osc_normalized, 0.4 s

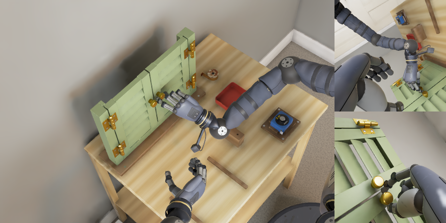R 713 -26 213, 97 -23 0, 12 49 86, 0, tips 2 37 124, 29 60 125, 6 45 69, -10 42 62, -22 41 55. L 505 228 310, 77 -58 -29, 64 74 22, 55, tips 15 -11 124, 21 -82 125, 4 -82 125, -13 -83 121, -28 -84 109. Base. Camera 202 681 1481, 31 -44 -84, -87 -48 -7

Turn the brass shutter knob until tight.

[0.000, 0.000, 0.000, 0.000, 0.000, 0.000, 1.00, 0.033, -0.016, -0.004, -0.005, 0.009, 0.003, 0.000, 0.000, 0.000, 0.000, 0.000, 0.000, 0.000, 0.000, 0.000, 0.000, 0.000, 0.000, 0.000, 0.000, 0.000, -0.16, 0.000, 0.000, 0.000, 0.000, 0.000, 0.000, 0.000, 0.000, 0.000, 0.000, 0.000, 0.000, 0.000, 0.000, 0.000, 0.000, 0.000, 0.000]
